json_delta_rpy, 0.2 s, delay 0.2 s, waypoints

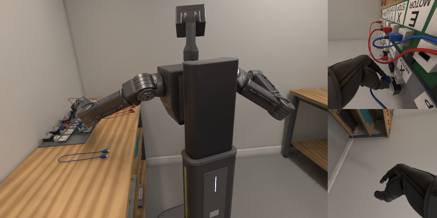R 360 -528 138, 48 -53 -70, 77 63 5, 13, tips 13 21 104, 13 57 105, 5 37 62, -8 34 55, -18 33 50. L 632 597 63, 26 72 -65, -96 21 -17, 7, tips 9 -22 106, 13 -47 106, 5 -37 56, -8 -35 50, -18 -34 45. Base. Camera -719 385 526, 89 -29 -36, -33 -94 -6

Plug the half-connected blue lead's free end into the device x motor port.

{"right": {"position": {"x": 0.3, "y": -0.1, "z": -0.2}, "rotation": {"roll": 0.0, "pitch": -0.2, "yaw": 0.3}, "grip": 0.18, "thumb": {"thumb_x": 0.5, "thumb_y": -0.6, "thumb_z": 0.0}, "index": {"index_x": 0.0, "index_y": -0.2, "index_z": 0.0}, "middle": {"middle_x": -0.1, "middle_y": 0.2, "middle_z": 0.1}, "ring": {"ring_x": 0.0, "ring_y": 0.0, "ring_z": 0.1}, "little": {"little_x": 0.4, "little_y": 0.2, "little_z": -0.6}}, "left": {"position": {"x": 3.1, "y": -3.4, "z": -5.7}, "rotation": {"roll": 1.7, "pitch": 6.9, "yaw": 1.6}, "grip": 0.00, "thumb": {"thumb_x": 3.9, "thumb_y": -16.1, "thumb_z": -3.2}, "index": {"index_x": 1.3, "index_y": 10.6, "index_z": -3.3}, "middle": {"middle_x": 0.0, "middle_y": -0.1, "middle_z": -0.6}, "ring": {"ring_x": -0.1, "ring_y": 0.0, "ring_z": 0.1}, "little": {"little_x": 0.0, "little_y": 0.0, "little_z": 0.8}}, "base": {"forward": 0.2, "left": -0.2, "turn_left": 0.0}}
